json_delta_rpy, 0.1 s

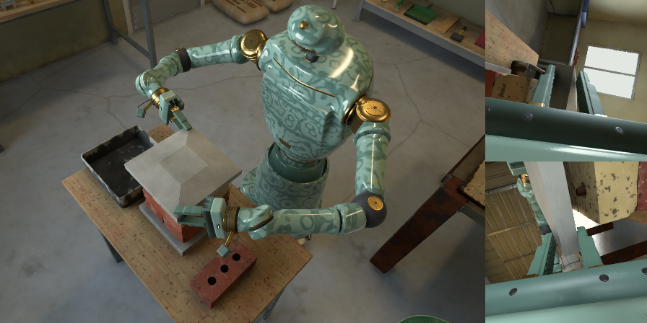R 535 -145 979, 8 97 -24, -1 -24 -97, 31. L 737 77 977, 57 -80 -21, 2 -24 97, 31. Base. Camera 981 447 1762, -49 -39 -78, -70 71 9

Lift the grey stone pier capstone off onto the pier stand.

{"right": {"position": {"x": -1.3, "y": 9.9, "z": 10.8}, "rotation": {"roll": 0.1, "pitch": -0.1, "yaw": -0.1}, "grip": 0.00}, "left": {"position": {"x": -0.3, "y": 10.1, "z": 10.4}, "grip": 0.00}}
